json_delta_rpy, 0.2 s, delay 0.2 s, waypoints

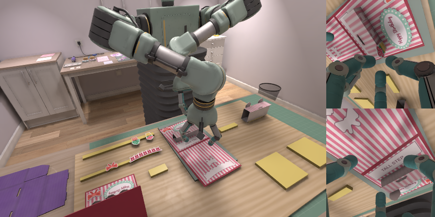R 518 -177 72, -18 11 -98, -94 -32 14, 77, tips 0 -46 147, 40 23 147, -40 23 147. L 414 -143 102, 34 -1 -94, -94 3 -34, 18, tips 0 17 147, 15 -9 146, -15 -9 146. Base. Camera 850 -472 459, -76 37 -53, 47 88 -6

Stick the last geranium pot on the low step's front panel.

{"right": {"position": {"x": 0.3, "y": -0.1, "z": 8.0}, "rotation": {"roll": 0.5, "pitch": -0.4, "yaw": 0.1}, "grip": 0.55, "thumb": {"thumb_x": 0.0, "thumb_y": -0.6, "thumb_z": 0.3}, "index": {"index_x": -0.5, "index_y": -0.1, "index_z": -0.1}, "middle": {"middle_x": 0.6, "middle_y": 0.2, "middle_z": 0.0}}, "left": {"position": {"x": -7.9, "y": 0.0, "z": 5.5}, "rotation": {"roll": 0.1, "pitch": 0.1, "yaw": 0.0}, "thumb": {"thumb_x": 0.0, "thumb_y": -0.1, "thumb_z": 0.0}, "index": {"index_x": 0.1, "index_y": 0.7, "index_z": 0.6}, "middle": {"middle_x": 0.2, "middle_y": 0.1, "middle_z": 0.5}}, "base": {"forward": 0.0, "left": 0.1, "turn_left": 0.1}}
